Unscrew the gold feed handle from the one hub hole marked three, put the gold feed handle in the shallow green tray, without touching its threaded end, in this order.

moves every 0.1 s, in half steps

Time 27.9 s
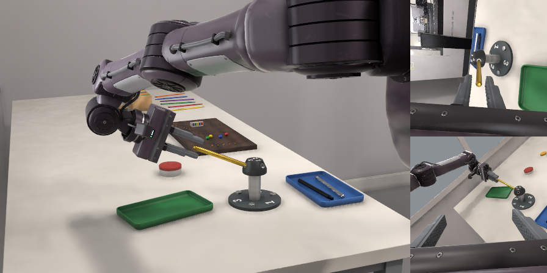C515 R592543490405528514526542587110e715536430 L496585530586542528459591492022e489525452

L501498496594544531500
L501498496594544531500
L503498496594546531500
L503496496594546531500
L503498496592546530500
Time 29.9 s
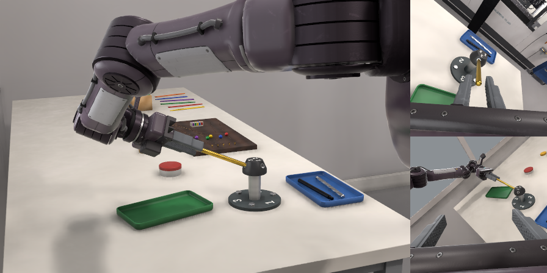C515 R592543490405528514526542587110e715536430 L496585530586542529546459422022e476524439

L503496496592546530500
L503498496593546528500
L503498496591544528478
L505498497577536524500
L505498497556528519500
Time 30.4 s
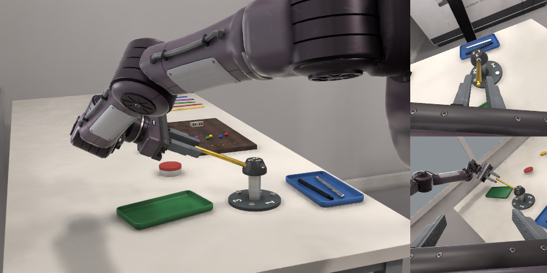C515 R592543490405529514526542587110e715536430 L496585530586542529508544411022e481532442

L503498496531516511500
hold
hold
hold
hold
hold
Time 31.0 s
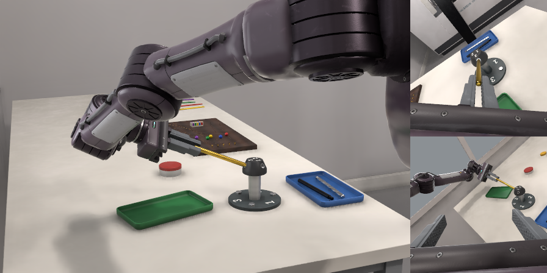C515 R592543490405528514526542587110e715536430 L496585530586542528500556417009e482534443

L505496497460480486500e489486494
L505496497421462474500
L505496497408456470500
L503496496408454470500
L503496496408454470500
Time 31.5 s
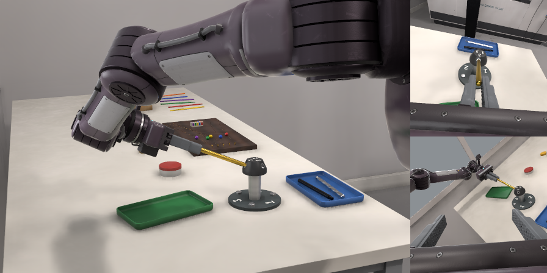C515 R592543490405529514526542587110e715536430 L496585530586542528539481410009e477527440

L503496496408454470500
L503496496408454470500
L503496496408454470500
L503496496408456470500
L503498496408456470500
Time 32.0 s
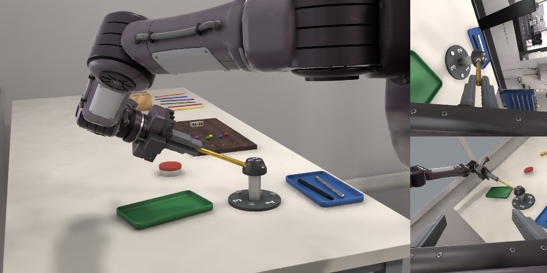C515 R592543490405529514526542587110e715536430 L496585530586542528548414483009e474522437

L503498496408456470500
L503498496406454469500
L503498496405454471500
L503498496407456472500
L503498496408456470500
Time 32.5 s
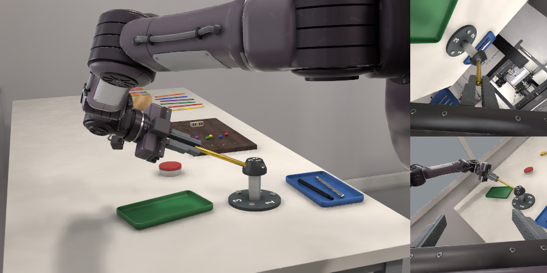C515 R592543490405529514526542587110e715536430 L496585530586542528509432573009e474521437

L503498496408454470500
L503498496408454470500
L503498496408456470500
L503498496406456469500
L503498496406454469500
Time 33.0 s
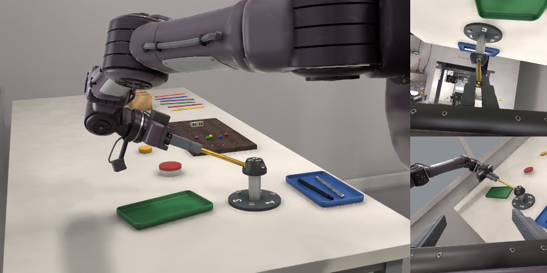C515 R592543490405528514526542587110e715536430 L496585530586542528461519590009e477522441

L503498496408454470500
L503498496408454470500
L503498494408456470500
L503498494408456470500
L503498494408454470500
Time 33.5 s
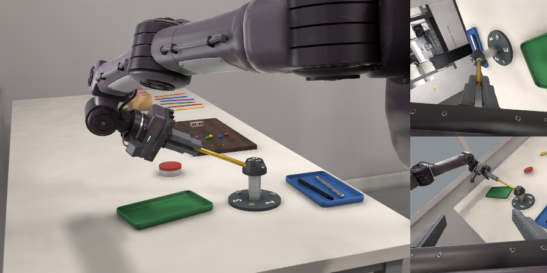C515 R592543490405528514526542587110e715536430 L496585530586542529453586517009e485524449

L503498494409456472500
L503498494425464476500
L503498494444474481513
L505498495469486489500
hold
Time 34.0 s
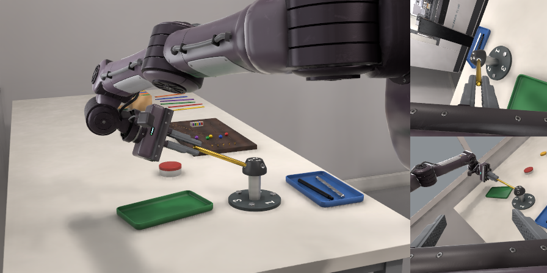C515 R592543490405528514526542587110e715536430 L496585530586542528471587459014e490526453

hold
hold
L501498496500500500500
hold
hold
hold
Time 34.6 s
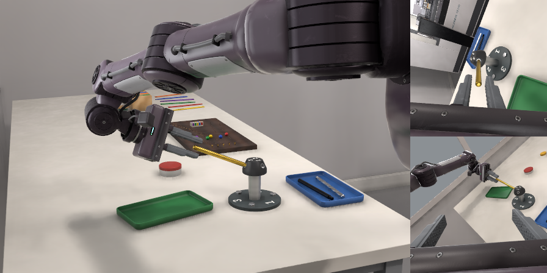C515 R592543490405528514526542587110e715536430 L496585530586542528471587459022e490526453

L503496496540520514500
L503496496581538527500
L501496496594544531500
L501498494594546531500
L503498496594546531500
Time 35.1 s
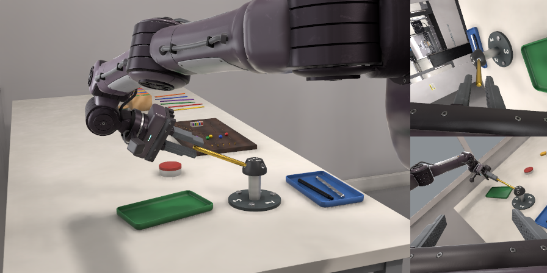C515 R592543490405528514526542587110e715536430 L496585530586542528450581532022e484524448

L503498496594546531500
L501498496592546530500
L501496496592544530500
L502498498594544531500
L502498498594544531500
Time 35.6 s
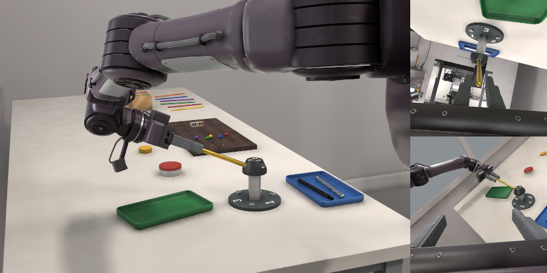C515 R592543490405528514526542587110e715536430 L496585530586542528467504594022e476522440

L501498496592544530500
L501498496592544530500
L500498498594546531500
L502496498594546531500
L502496498592544530500
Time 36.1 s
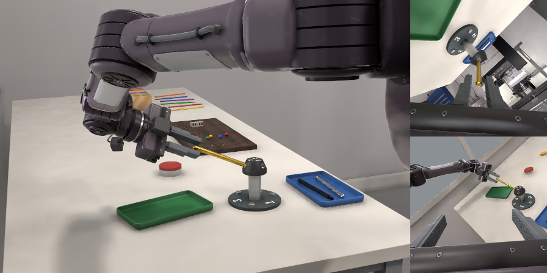C515 R592543490405528514526542587110e715536430 L496585530586542528517424563022e474521437

L503498496592544530500
L501498496592546530500
L500498498593546528500
L502498498595546529500
L503498496594546531500
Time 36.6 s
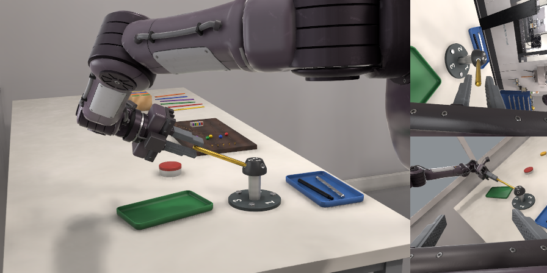C515 R592543490405528514526542587110e715536430 L496585530586542528550419469022e474522437

L503496496592544530500
L503498496593544528500
L503498496593546528500
L502498498592546530500
L502498498594546531500
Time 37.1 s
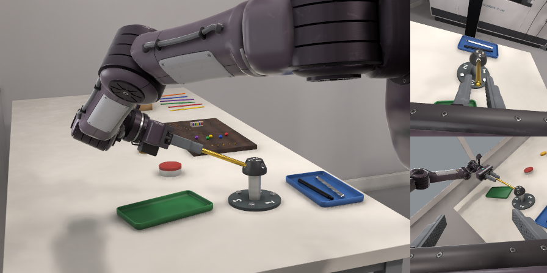C515 R592543490405529514526542587110e715536430 L496585530586542528534495406022e478528440

L505498497591544528478
L505498497575536524500
L503496494558528519500
L503496494531516511500
hold
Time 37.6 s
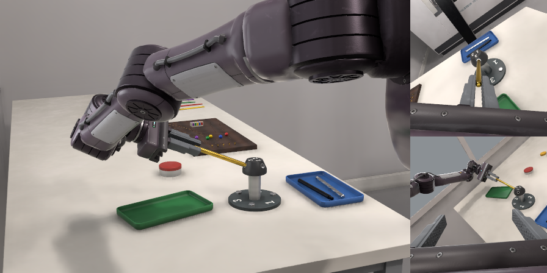C515 R592543490405528514526542587110e715536430 L496585530586542528500556417009e482534443

hold
L503498496500500500500
hold
hold
L503496496460480486500
L503496496419460473500
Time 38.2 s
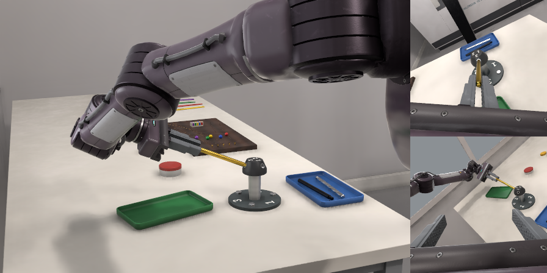C515 R592543490405529514526542587110e715536430 L496585530586542528512537408009e481533442

L503498496408456470500
L503498496408454470500
L503498496408454470500
L501498496408454470500
L503498496408454470500
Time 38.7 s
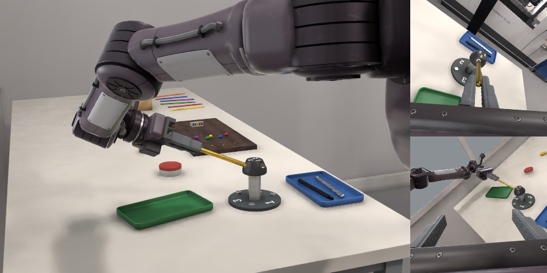C515 R592543490405528514526542587110e715536430 L496585530586542529549447431009e476525439

L503498496408456470500
L503498496406456469500
L503498496406456469500
L503496496407454472500
L503496494407456472500
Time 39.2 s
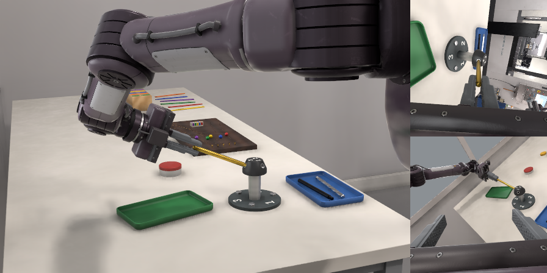C515 R592543490405529514526542587110e715536430 L496585530586542529540409513009e473521437

L503496496408456470500
L503496496408454470500
L503496496408454470500
L503496496408454470500
L503496496408456470500
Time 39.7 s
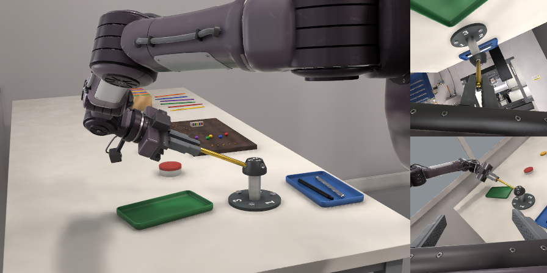C515 R592543490405529514526542587110e715536430 L496585530586542528488463592009e474521437

L503496496408456470500
L503496496408454470500
L503496496408454470500
L503496496408454470500
L503496496408454470500
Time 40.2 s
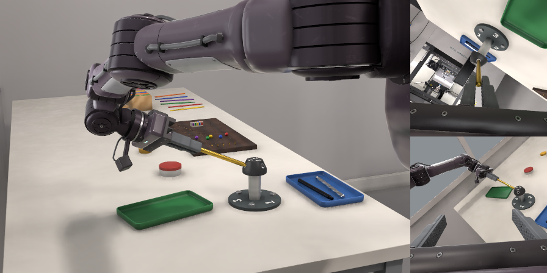C515 R592543490405529514526542587110e715536430 L496585530586542528451553569009e479523443

L503496496408454470500
L503496496408454470500
L503496496410454470500
L503496496412456470500
L503496496425464474500
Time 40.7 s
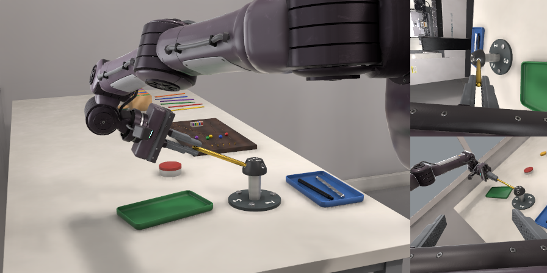C515 R592543490405528514526542587110e715536430 L496585530586542528462590480009e487525451

L503496496444472481513
L503498496469484489500
hold
hold
hold
hold
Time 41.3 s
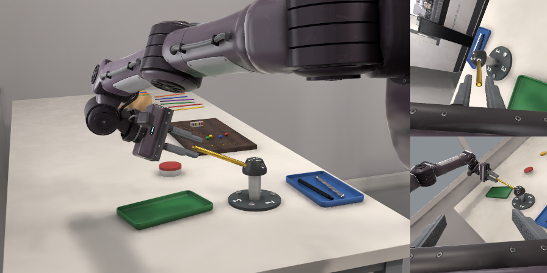C515 R592543490405528514526542587110e715536430 L496585530586542528471587460022e490526452

L501498496540520514500e496498499
L501498494581538527500
L501498494592544530500
L501498494592546530500
L503496496594546531500
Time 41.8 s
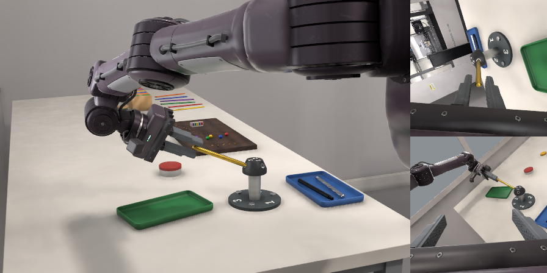C515 R592543490405528514526542587110e715536430 L495585530586542528451581531022e484524448

L502496498594546531500
L500498498594546531500
L501498496594544531500
L503496496594544531500
L503496496592544530500
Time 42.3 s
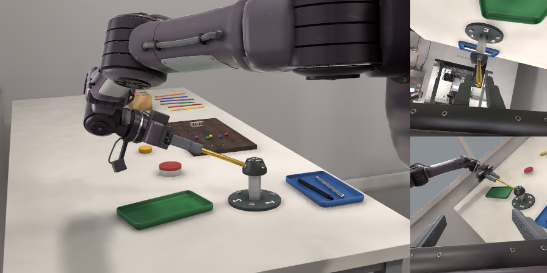C515 R592543490405528514526542587110e715536430 L496585530586542528467504594022e476522440

L501498496592544530500
L500498498592544530500
L500498498594546531500
L502498498594546531500
L502498498592544530500
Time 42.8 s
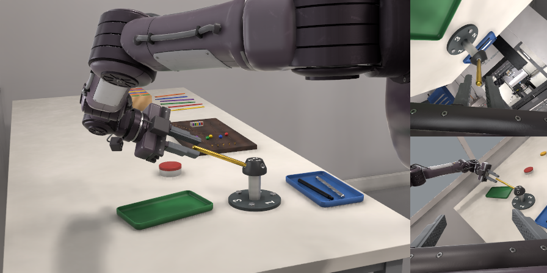C515 R592543490405528514526542587110e715536430 L495585530586542528517424562022e474521437

L503498496593544528500
L501498496593546528500
L501498496592546530500
L502498498594544531500
L502496498595544529500
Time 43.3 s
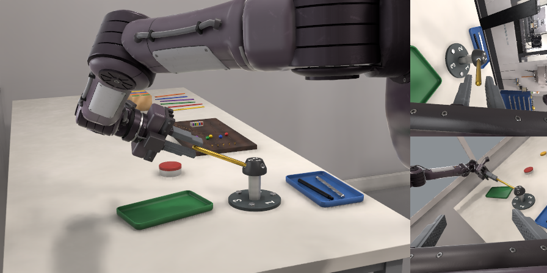C515 R592543490405528514526542587110e715536430 L495585530586542528550419469022e474522437

L503496496592546530500
L503498496592546530500
L502498498593546528500
L502498498595546529500
L505496497594546531500
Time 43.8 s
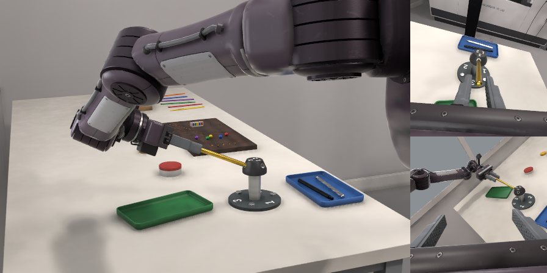C515 R592543490405529514526542587110e715536430 L495585530586542528533495406022e478528440

L503498496590544530478
L503498496575536524500
L503498496556528517500
L503496496531516509500
hold
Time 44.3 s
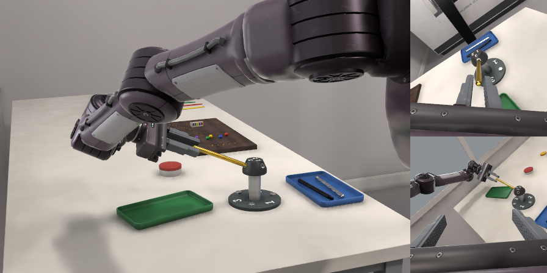C515 R592543490405528514526542587110e715536430 L495585530586542528500556417010e482535443

hold
hold
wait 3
L505496497
hold
hold
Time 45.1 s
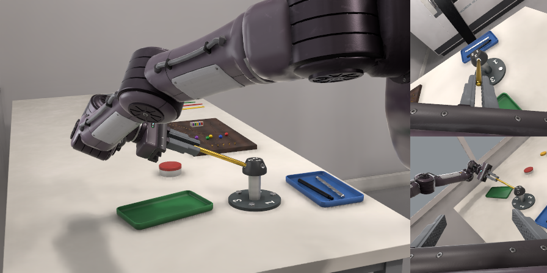C515 R592543490405529514526542587110e715536430 L495585530586542528500556417009e482535443

L505496497461480488500
L507496497421460474500e481472491
L505496497408454470500
L505496497408456470500
L505496497408456470500
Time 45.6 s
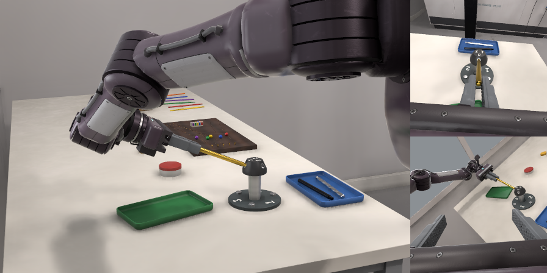C515 R592543490405529514526542587110e715536430 L495585530586542528535491407009e478528440

L505496497408454470500
L504496499406454469500
L504496499408454470500
L504496499408454470500
L504496499408454470500
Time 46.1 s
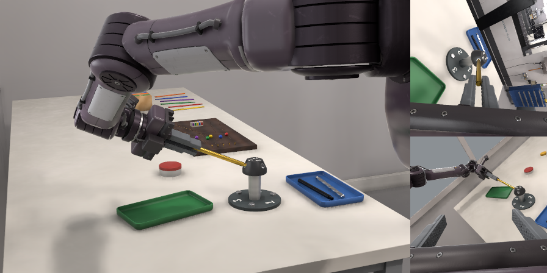C515 R592543490405529514526542587110e715536430 L495585530586542528549417473009e474522437

L504496499408454470500
L504496499408456470500
L504496499408456470500
L504496499408454470500
L504496499408454470500
